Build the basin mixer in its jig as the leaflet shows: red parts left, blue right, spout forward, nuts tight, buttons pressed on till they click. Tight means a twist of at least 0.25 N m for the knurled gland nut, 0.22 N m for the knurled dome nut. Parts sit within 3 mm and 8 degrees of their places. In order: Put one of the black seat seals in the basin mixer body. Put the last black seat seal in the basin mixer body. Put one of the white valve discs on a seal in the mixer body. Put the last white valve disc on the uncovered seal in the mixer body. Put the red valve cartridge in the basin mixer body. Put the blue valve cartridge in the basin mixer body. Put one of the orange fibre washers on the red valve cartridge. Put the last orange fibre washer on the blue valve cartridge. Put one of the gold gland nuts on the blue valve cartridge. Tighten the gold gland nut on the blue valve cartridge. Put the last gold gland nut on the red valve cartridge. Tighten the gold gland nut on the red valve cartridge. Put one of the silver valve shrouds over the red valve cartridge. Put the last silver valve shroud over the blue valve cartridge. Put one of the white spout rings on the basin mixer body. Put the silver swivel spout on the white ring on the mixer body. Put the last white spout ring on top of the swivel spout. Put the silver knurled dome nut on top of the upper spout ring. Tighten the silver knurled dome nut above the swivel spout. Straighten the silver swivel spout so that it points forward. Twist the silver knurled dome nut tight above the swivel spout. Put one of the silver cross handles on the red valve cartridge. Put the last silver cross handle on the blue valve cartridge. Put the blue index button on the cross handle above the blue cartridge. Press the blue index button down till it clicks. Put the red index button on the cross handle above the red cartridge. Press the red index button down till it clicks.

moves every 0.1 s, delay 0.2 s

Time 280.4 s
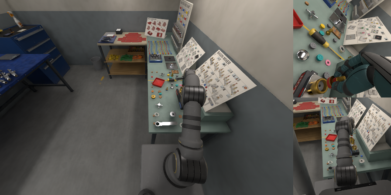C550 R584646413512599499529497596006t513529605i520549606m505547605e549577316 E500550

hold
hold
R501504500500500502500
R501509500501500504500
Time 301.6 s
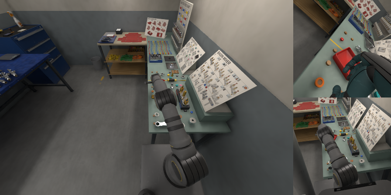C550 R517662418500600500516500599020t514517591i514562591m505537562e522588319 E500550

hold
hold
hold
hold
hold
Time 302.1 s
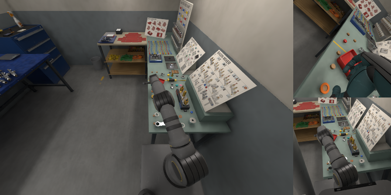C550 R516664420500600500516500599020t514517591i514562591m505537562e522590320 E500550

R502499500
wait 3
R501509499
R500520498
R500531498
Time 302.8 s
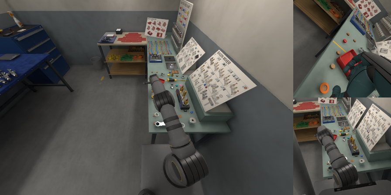C550 R516665419500600500516500599020t514517591i514562591m505537562e522590320 E500550

R500533498
R500529499
R501521499
R501512500
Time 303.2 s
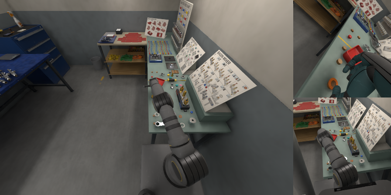C550 R516675419500600500516500599020t514517591i514562591m505537562e521596321 E500550

R501505500
hold
hold
Rt500503500i500497500
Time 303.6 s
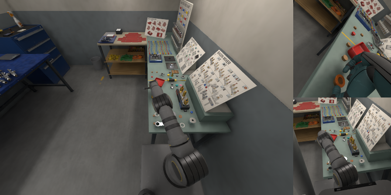C550 R516677419500600500516500599020t514517591i514562591m505537562e521598322 E500550

R501500500t501505500i501495500
hold
Ri500495500
Rt500502500i500495500
Ri501495500
Rt500502500i501495500
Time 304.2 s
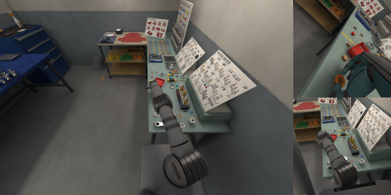C550 R516678419500600500516500599013t515521591i514556591m505537562e521598322 E500550

Rt500501500i500499500
Rt500501499i500499499m500500499
Rt500503498i500497498m500500497
hold
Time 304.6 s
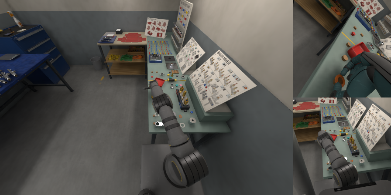C550 R516677419500600500516500599010t514522591i515553592m505537562e521598322 E500550

Rt501504499i501495499m500500497
R500496499m500500497
R500492499
R500488500t500504498m500500497
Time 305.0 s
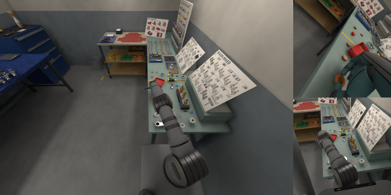C550 R516677419500600500516500599010t515523591i515553592m505537559e521597322 E500550

R501485500
R501483500
R501482500m500501498
R500486500
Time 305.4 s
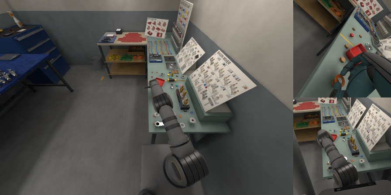C550 R516674419500600500516500599010t515523591i515553592m505537556e521595321 E500550

hold
hold
R501498500
hold
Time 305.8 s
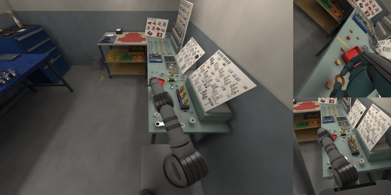C550 R516670419500600500516500599010t515523591i515553592m505538554e521593320 E500550

hold
R508493499
R517486498
R533478497500502500500e511479495
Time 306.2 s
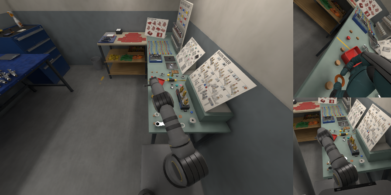C550 R516670419500600500516500599010t515523591i515553592m505538554e521592320 E500550

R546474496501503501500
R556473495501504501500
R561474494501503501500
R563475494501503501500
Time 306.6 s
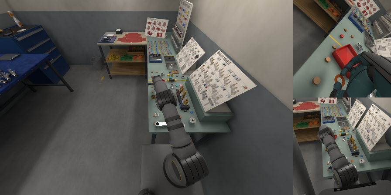C550 R527663418499600501518499598010t515523591i515553593m505538554e527585319 E500550

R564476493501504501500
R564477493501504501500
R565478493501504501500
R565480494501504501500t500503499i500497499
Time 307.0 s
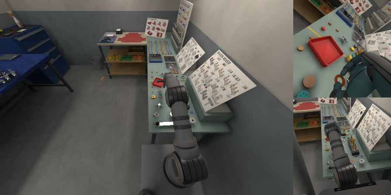C550 R547655416498600502522498597009t515524591i515552592m505538554e538577317 E500550

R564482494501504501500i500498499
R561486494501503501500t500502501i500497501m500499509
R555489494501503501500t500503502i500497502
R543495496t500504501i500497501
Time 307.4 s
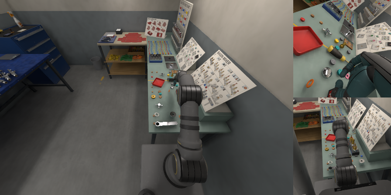C550 R571648414497600504527497596002t515528589i516547590m505537556e549575315 E500550

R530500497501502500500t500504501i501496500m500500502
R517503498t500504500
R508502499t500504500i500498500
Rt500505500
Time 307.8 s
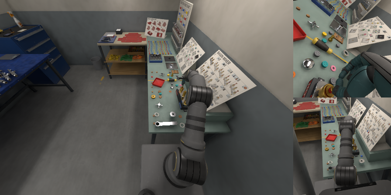C550 R582647413497600505529496596000t515532591i516544592m505536562e555576315 E500550

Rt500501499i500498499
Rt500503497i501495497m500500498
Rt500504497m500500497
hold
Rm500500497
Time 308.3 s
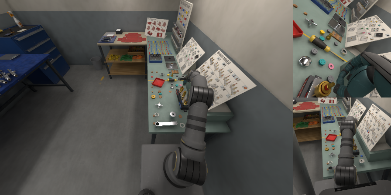C550 R583647413497600505530496595000t515534590i516542592m505536561e556577315 E500550

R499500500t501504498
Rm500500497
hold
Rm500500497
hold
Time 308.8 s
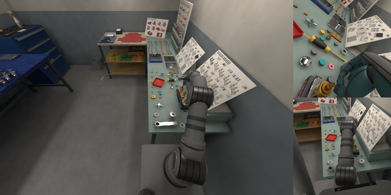C550 R583647413497600505530496595000t514534590i516542592m506537556e556576315 E500550

Rm500501498
hold
R498498501t500502498i500498498
R494496502500498500500t500495501i499507500m500500502
R485499504499496500500t499487501i498516500m500499506
R475507508498493499500t500484500i498518500m500499504
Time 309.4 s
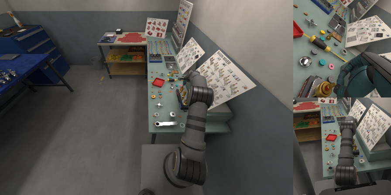C550 R582647413497600505529496596000t514531590i516546591m506537555e555576315 E500550

R465518511498490498500t499488500m500500505
R458528514498488498500t500493500i499506500m500500504
R458535513498488498500t500497500
R461536512498489498500
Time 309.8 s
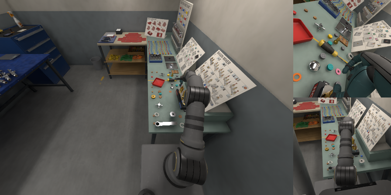C550 R573651416498600503520498598019t514518591i514561591m506537561e553579317 E500550

R470534509498491498500
R479528506499494499500
R489520504
R495511502
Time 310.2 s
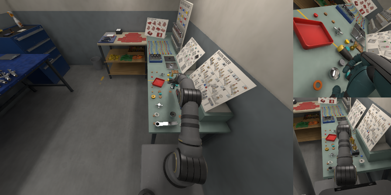C550 R562663419500600500509500600020t514516591i514562592m506536562e550587321 E500550

hold
hold
hold
R500510499
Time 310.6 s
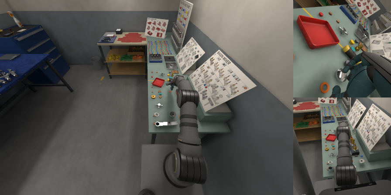C550 R560666420500600500508500600020t514516591i514562592m506536562e550589322 E500550

R500521499
R500531499
R500533499
R500528499
R501521499
